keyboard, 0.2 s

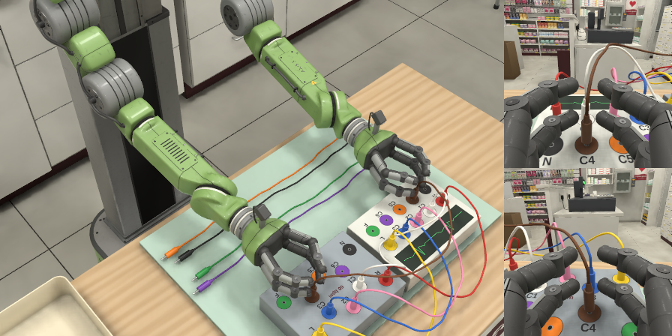R 95 964 601, 71 3 -70, -71 0 -71, 18, tips 18 -17 147, 18 17 146, -18 17 147, -18 -17 147. L 314 965 824, 62 4 -78, -79 0 -62, 17, tips 18 16 147, 18 -17 146, -18 -17 147, -18 16 147. Base. Camera 1082, -1 75 67, 100 1 0

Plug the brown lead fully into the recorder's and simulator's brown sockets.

R> d1 s1 q1 x8 thumb 0 6 0 index 0 -5 0 middle 0 -6 0 ring 0 5 0 L> x7 thumb 0 -5 0 index 0 4 0 middle 0 6 0 ring 0 -5 0
